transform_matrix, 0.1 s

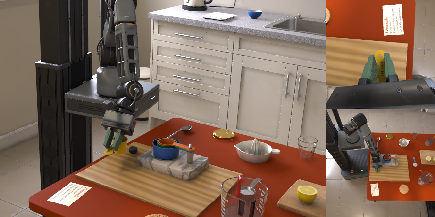R 275 -437 107, -1 -67 -74, -100 -6 7, 18. Base. Camera 997 -1848 818, -34 87 -35, 93 38 4
matrix: 0.090 -0.996 -0.007 0.275 -0.736 -0.062 -0.674 -0.437 0.671 0.066 -0.739 0.107; gripper: 0.018
base: 0.000 0.000 0.000

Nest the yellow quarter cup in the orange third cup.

matrix: 0.255 -0.960 0.116 0.311 -0.744 -0.272 -0.610 -0.414 0.617 0.069 -0.784 0.123; gripper: 0.012
base: 0.000 0.000 -0.001
